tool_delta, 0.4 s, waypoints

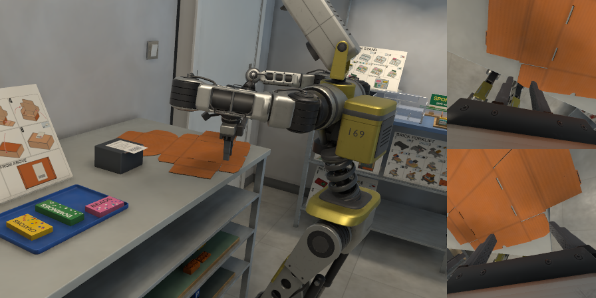R 106 453 1734, -20 94 -26, 41 32 85, 110. L 61 474 1396, 2 100 9, 19 -9 98, 36. Base. Camera 540, 3 31 95, 100 -10 0

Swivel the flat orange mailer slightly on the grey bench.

R495542486473489489500 L500500500 B500500500
